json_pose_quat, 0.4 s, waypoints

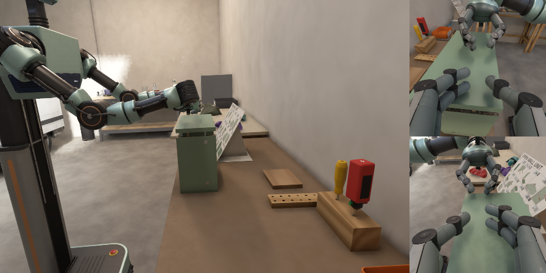R 621 -38 310, 0 93 -38, 100 0 0, 21, tips 0 -20 145, 12 19 147, -12 19 147. L 626 67 299, 0 -93 -38, -100 0 0, 21, tips 0 20 146, 12 -19 147, -12 -18 147. Base. Camera 608 -1079 458, 7 96 -25, 100 -9 -4
{"right": {"position": [0.621, -0.038, 0.310], "rotation": [0.394, -0.587, -0.586, -0.396], "gripper": 0.021, "thumb": [0.000, -0.020, 0.145], "index": [0.012, 0.019, 0.147], "middle": [-0.012, 0.019, 0.147]}, "left": {"position": [0.626, 0.067, 0.299], "rotation": [0.395, 0.586, -0.587, 0.396], "gripper": 0.021, "thumb": [0.000, 0.020, 0.146], "index": [0.012, -0.019, 0.147], "middle": [-0.012, -0.018, 0.147]}, "base": [0.000, 0.000, 0.000]}

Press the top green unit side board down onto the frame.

{"right": {"position": [0.621, -0.038, 0.301], "rotation": [0.395, -0.587, -0.585, -0.396], "thumb": [0.000, -0.019, 0.146], "index": [0.012, 0.018, 0.147], "middle": [-0.012, 0.018, 0.147]}, "left": {"position": [0.627, 0.067, 0.299], "index": [0.012, -0.018, 0.147], "middle": [-0.012, -0.019, 0.147]}}
